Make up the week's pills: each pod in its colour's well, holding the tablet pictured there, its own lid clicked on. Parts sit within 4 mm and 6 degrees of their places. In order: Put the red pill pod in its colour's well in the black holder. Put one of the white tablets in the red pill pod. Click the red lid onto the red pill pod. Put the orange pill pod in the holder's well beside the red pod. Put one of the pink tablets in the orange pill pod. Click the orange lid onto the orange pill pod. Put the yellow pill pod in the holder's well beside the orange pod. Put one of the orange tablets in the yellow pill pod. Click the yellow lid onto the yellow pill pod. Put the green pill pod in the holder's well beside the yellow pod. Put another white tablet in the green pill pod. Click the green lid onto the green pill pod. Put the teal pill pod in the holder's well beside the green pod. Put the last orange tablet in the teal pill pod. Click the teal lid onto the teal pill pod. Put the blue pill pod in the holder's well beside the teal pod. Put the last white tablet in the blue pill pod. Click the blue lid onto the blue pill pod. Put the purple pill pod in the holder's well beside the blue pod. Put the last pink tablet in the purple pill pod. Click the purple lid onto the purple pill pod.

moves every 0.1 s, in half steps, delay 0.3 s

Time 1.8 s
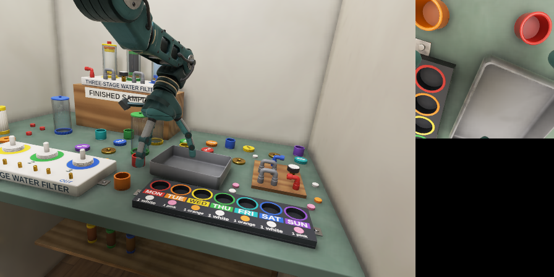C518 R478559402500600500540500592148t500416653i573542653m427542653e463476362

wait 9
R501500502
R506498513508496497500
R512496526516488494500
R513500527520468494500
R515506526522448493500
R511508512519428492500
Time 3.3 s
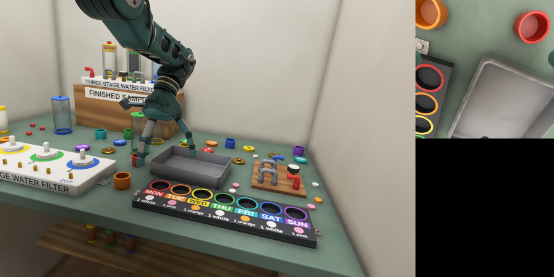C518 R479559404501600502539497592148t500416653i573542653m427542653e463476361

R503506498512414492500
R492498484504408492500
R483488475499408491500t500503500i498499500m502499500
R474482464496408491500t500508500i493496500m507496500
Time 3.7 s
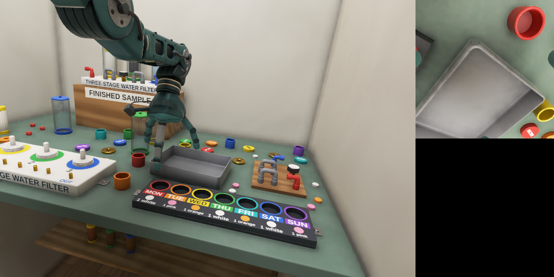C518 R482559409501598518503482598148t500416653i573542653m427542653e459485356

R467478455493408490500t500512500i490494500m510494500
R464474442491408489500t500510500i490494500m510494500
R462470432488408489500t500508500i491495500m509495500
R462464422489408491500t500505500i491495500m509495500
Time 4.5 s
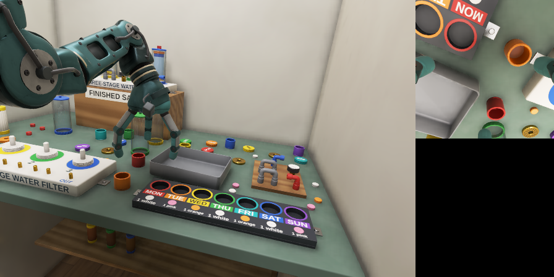C518 R471551389495600505402494521118t500431653i558533653m442533653e444508327

R488486472498462497500t500508500i490494500m510494500
R494494487499482498500t500508499i490494497m510494497
R498498497500494500500t500508500i490494492m510494492
Rt500508500i490494488m510494488
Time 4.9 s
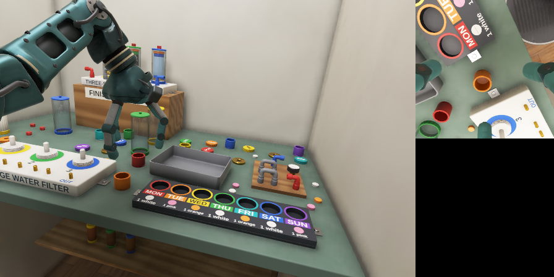C518 R466544374500600500406500467096t500440653i547527653m453527653e439513309

Rt500510498i490495487m510495487
Rt500512492i496498493m504498493
Rt500512489i497498496m503498496
Rt500511487i499499498m501499498 B503500500
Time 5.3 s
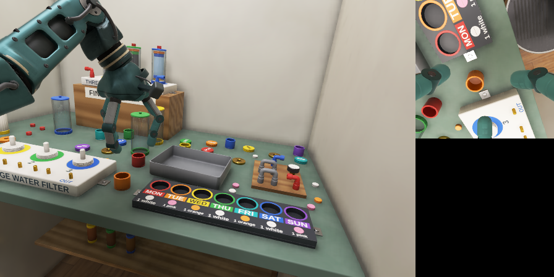C518 R465543372501600500409500459068t500450653i533519645m467519645e439513306

Rt500510496i494497496m506497496 B514500501
Rt500497504i500500499m500500499 B529500502
Rt500498501 B540500503
R506506513t500502495i499500500m501500500 B543500503
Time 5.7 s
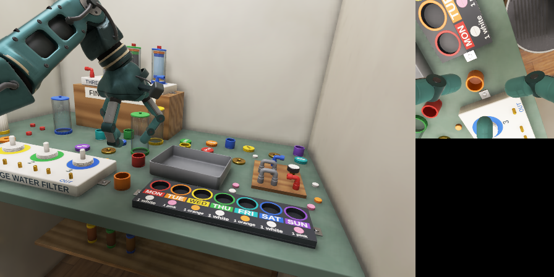C518 R465543373500600500409500459049t500465641i528516637m472516637e439513306

Rt500510494i490494495m510494495 B535500503
Rt500501497i501500500m499500500 B520500502
Rt500499498 B510500507
Rt500497499 B515500521
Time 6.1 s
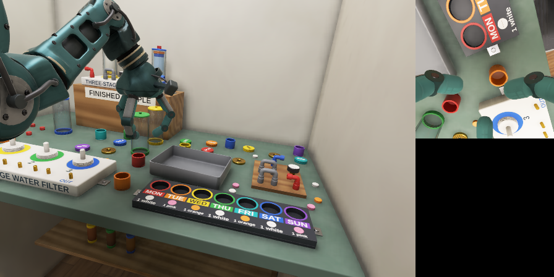C518 R471543387500600500409500458046t500467641i526515636m474515636e445513320

B527501539
R501504509 B537502552
B540502553
B534501543
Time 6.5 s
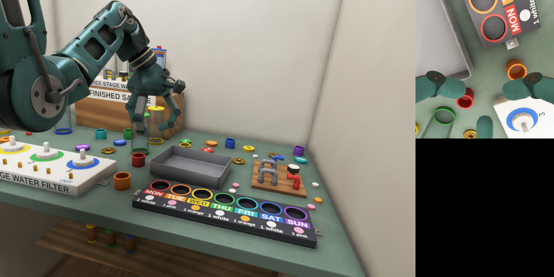C518 R471543394500600500410500456044t500469637i526515636m474515636e447513328

B521501526
hold
hold
R501494487
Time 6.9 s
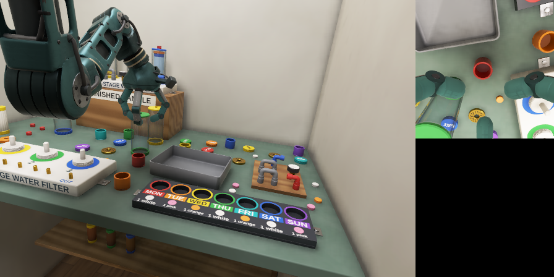C518 R462544416500600499418500443046t500469637i527516636m473516636e447513344

hold
hold
hold
hold
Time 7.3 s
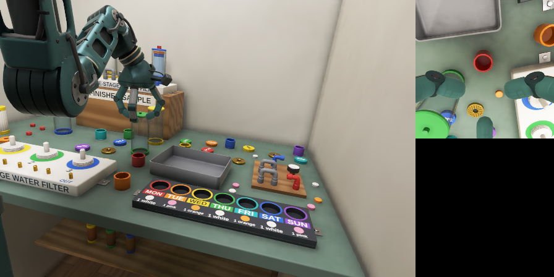C518 R459542414500600501419501442046t500469637i527516636m473516636e447513345

hold
hold
hold
R501506504
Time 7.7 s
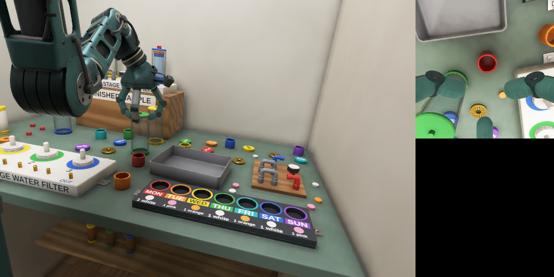C518 R460543417500600500419500442046t500469637i527516636m473516636e447513346

R501518504e500516500
R500530500e500532500
R501532497e501538502
R499524498e501528502
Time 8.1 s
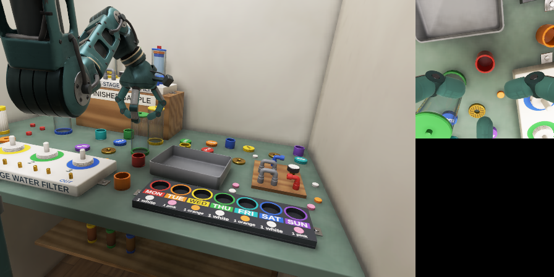C518 R460543416500600500419500442046t500469637i527516636m473516636e447513345

R500512500e500514500
hold
hold
hold
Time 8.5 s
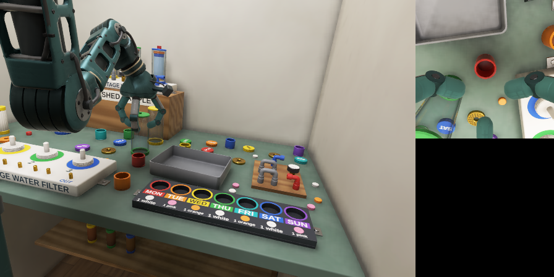C518 R460550416500600500419500442046t500469637i527516636m473516636e447520346

hold
R499508498
R499518498500498500500
R499536498
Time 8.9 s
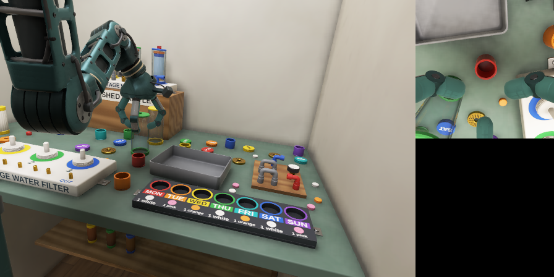C518 R460550416500600500419500442046t500469637i527516636m473516636e447520346

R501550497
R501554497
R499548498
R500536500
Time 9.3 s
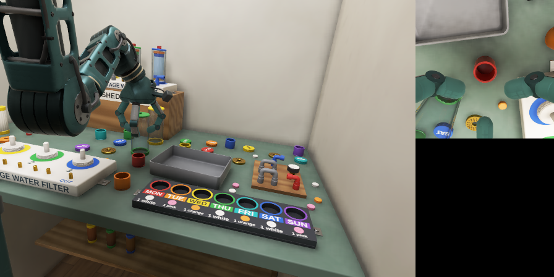C518 R460554416500600500419500441046t500469637i527516636m473516636e447520344

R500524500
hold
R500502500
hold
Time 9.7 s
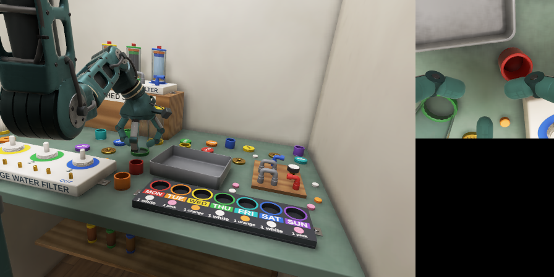C518 R460564415500600500419500441046t500469637i527516636m473516636e447521340

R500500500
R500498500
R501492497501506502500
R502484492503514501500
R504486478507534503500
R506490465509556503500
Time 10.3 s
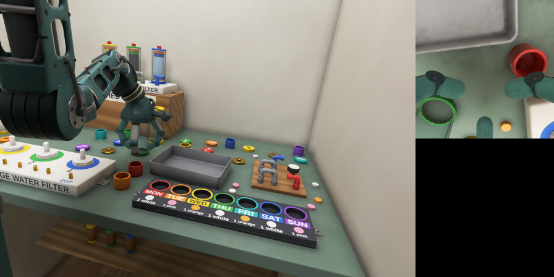C518 R460566415500600500419500441046t500469637i527516636m473516636e447521340

R506496455513572506500
R507502452514580507500
R507508457513572508500
R505512468510558508500
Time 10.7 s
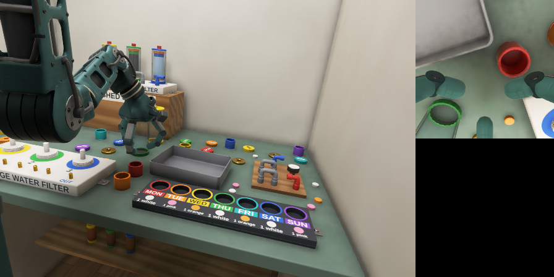C518 R461563411499600505407501463046t500469637i527516636m473516636e448521337

R503516479506538506500
R502518489502520503500
R501514494
hold
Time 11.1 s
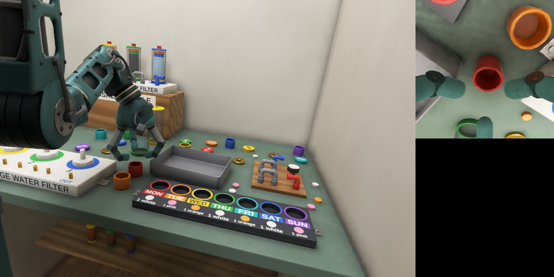C518 R462564402498599516401496514046t500469637i527516636m473516636e448521331

hold
hold
R498510504
R498520504501500502500
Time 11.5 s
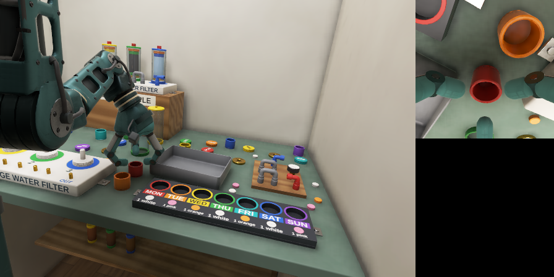C518 R462567400498599517403494523046t500469637i527516636m473516636e448521330

R497526502
R500526500t500501500i498499501m502499501
R500520500t500503500i496498501m504498501
R500512500t500503500
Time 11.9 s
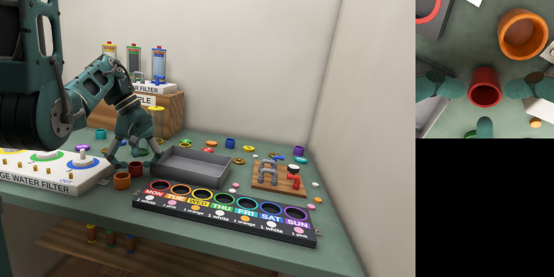C518 R462570401498598517403494523046t500469637i527516636m473516636e448521330

Rt500506500i495497500m505497500
Ri495497500m505497500
R500496500t500504500i495497500m505497500
R500492500t500501498i496498497m504498497
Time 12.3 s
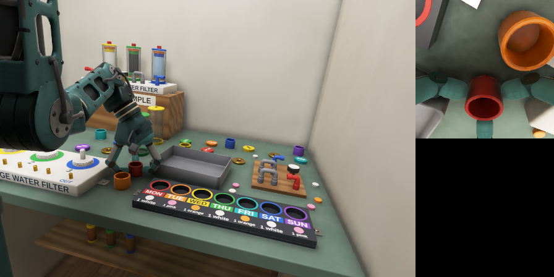C518 R462574401498598517403494523039t500472637i524514637m476514637e448521329

R502484499t500507495i489494492m511494492
R506474494500502500500t500512492i483490487m517490487
R523468477499508498500t500513492i482490487m518490487
R543466460499514498500m517490489
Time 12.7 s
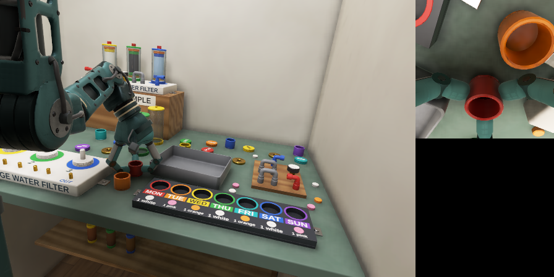C518 R462572401498598517403494523034t500474637i521512637m479512637e448521329

R560474443500520500500
R570488432500524500500
R564498438499524498500m516490490
R552504451499522498500
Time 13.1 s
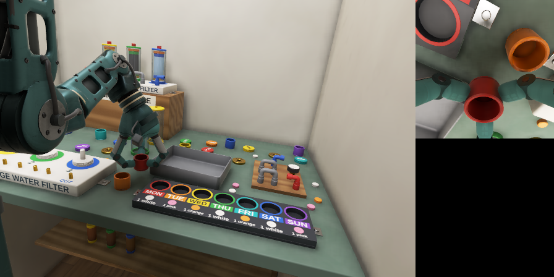C518 R468566395499598517405494530032t500474636i521512636m480512635e447520327

R532508469499514498500
R516512484499508498500
R506508494
hold
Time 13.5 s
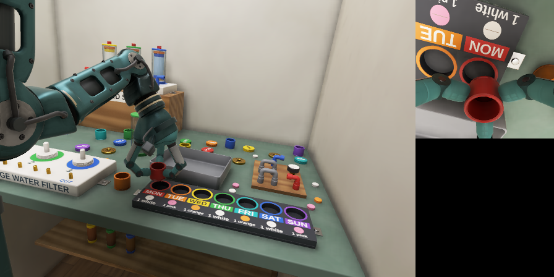C518 R481565383502598517411494546032t500475636i521512636m480512635e443520320

R500500500
hold
R501502502
R501506504491500501500
R501510504485500503500
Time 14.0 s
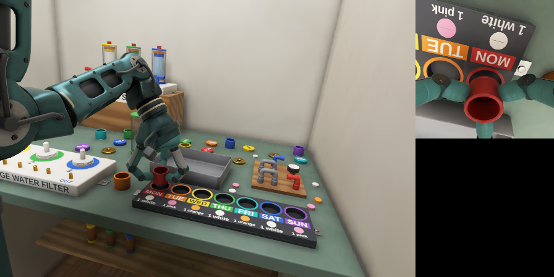C518 R482567381503599517412495548032t500475636i521512636m480512635e442519319

R499518503489500502500
R498524501496500501500
R500522500
R500514500t500510494i486491490m512492493
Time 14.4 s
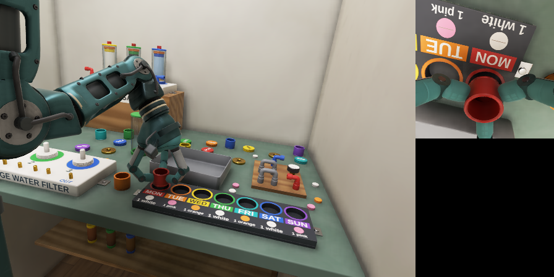C518 R483568382502599510412497548032t500475636i521512636m480512635e443520323

R500506500t500503498i495497497m505497498
Rt500499500i501500500m500500501
Rt500499500m499500500
Rt500498500i502501500m499501500
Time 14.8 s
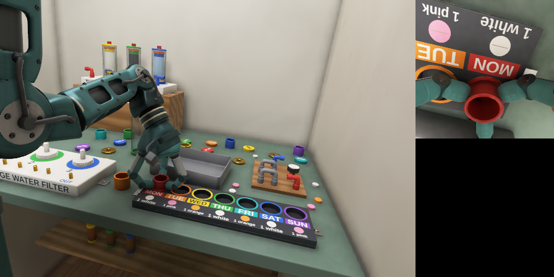C518 R482572382502600509412497548032t500474636i521512636m480512635e444520323

Rt500498500i502501500m498501500
Rt500496500i503502500m497502500
hold
Rt500499500
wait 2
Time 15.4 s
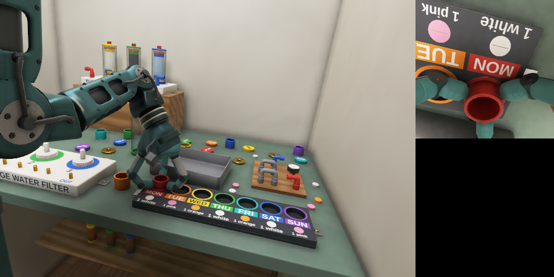C518 R482572382502600509412497548039t500471636i524514636m477513636e444520323

Ri501501500
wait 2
R500486500t500495504i507504506m494503506
R503468501t500491511i510506512m490506513
R521446503501504497500t500485515i512507513m486508515
R543434507502508492500t500486511i513508510m486508510
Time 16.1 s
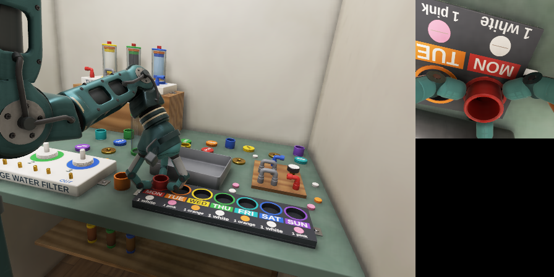C518 R482572382502600509412497548043t500470636i526515636m475515636e444520323

R577438514504510488500m491505505
R606452518505512482500
R623470519507510478500t500498500
R626488519506508477500t500498500
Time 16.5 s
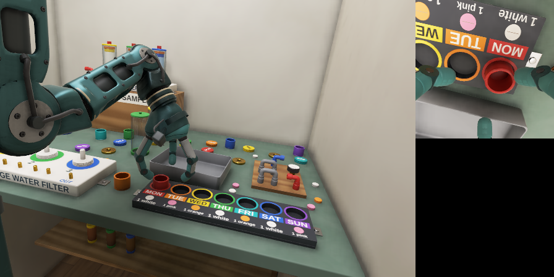C518 R489560383506599510414500551078t500453652i541524651m459524651e444520327

R621502520505504475500
R614514520503502476500
R592528516504500481500t500499500
R564538510503498486500
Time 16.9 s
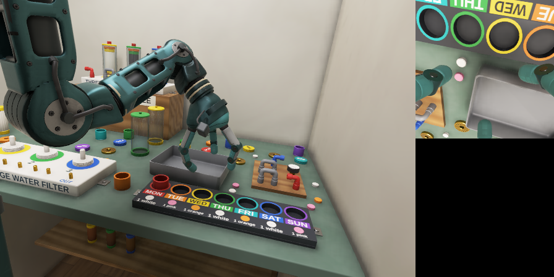C518 R516555388522597514418510557084t500450652i544525652m456525653e450521338

R532540505502498492500
R509534503
R498520501
hold
